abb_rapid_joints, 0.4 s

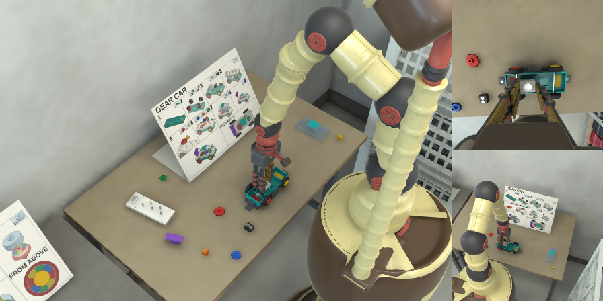R joints -2 8 43 113 0 15 3, 411 17 69, -1 0 -100, -2 -100 0, 35. Torso joints 277. Base. Camera -192 903 1446, 43 -50 -75, -76 -64 -1
MoveAbsJ [-2.4,8.1,43.5,113.5,0.5,15.1,2.9], vmax, fine, tool0;
g_MoveTo 34.6;
Set_torso [276.9];
Set_base [0.0,0.0,0.0];

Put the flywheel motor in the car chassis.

MoveAbsJ [-2.4,8.1,43.7,113.5,0.1,14.7,3.6], vmax, fine, tool0;
g_MoveTo 23.9;
